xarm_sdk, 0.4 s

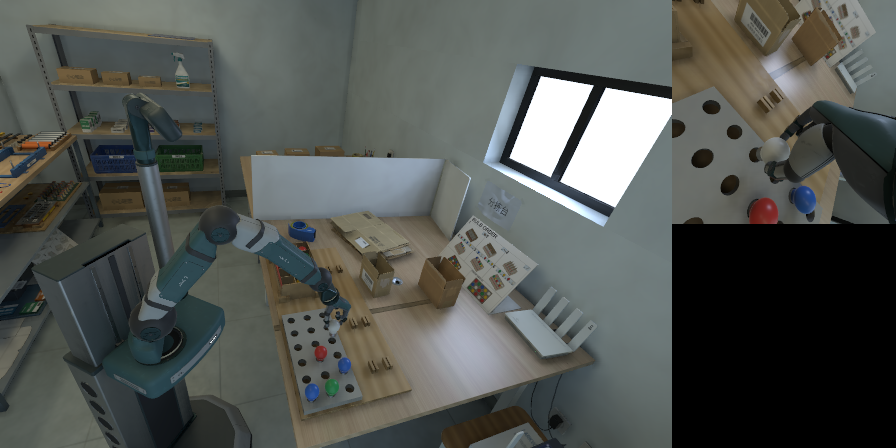R 470 360 874, -8 -17 -98, 68 71 -18, 24, tips 15 19 124, 15 74 126, 6 44 67. Base. Camera 692 -426 1761, -27 82 -51, 93 37 10
arm.set_servo_cartesian([470.1, 359.7, 873.6, -169.9, 3.5, 136.9])
arm.set_gripper_position(215)
arm.move_thumb(15.2, 19.4, 124.3)
arm.move_index(15.3, 73.6, 125.5)
arm.move_middle(6.3, 43.8, 66.8)
base.move(0.0, 0.0, 0.0)

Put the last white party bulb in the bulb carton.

arm.set_servo_cartesian([425.2, 387.9, 921.6, -170.0, 3.5, 142.5])
arm.set_gripper_position(85)
arm.move_thumb(15.9, 26.7, 123.4)
arm.move_index(16.0, 66.2, 124.5)
arm.move_middle(6.4, 44.8, 62.7)
base.move(-0.1, 0.0, 0.0)
